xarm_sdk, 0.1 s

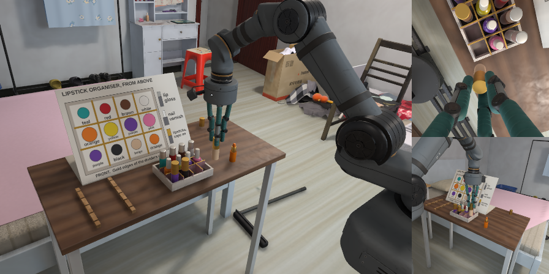R 635 88 895, 0 -2 -100, 94 35 -1, 24. Base. Camera -10 655 1375, 68 -55 -48, -60 -80 6
arm.set_servo_cartesian([634.7, 88.0, 895.5, -179.4, 1.0, 110.6])
arm.set_gripper_position(156)
base.move(0.0, 0.0, 0.0)

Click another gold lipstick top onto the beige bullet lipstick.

arm.set_servo_cartesian([645.0, 139.3, 900.5, -179.8, 0.4, 116.6])
arm.set_gripper_position(97)
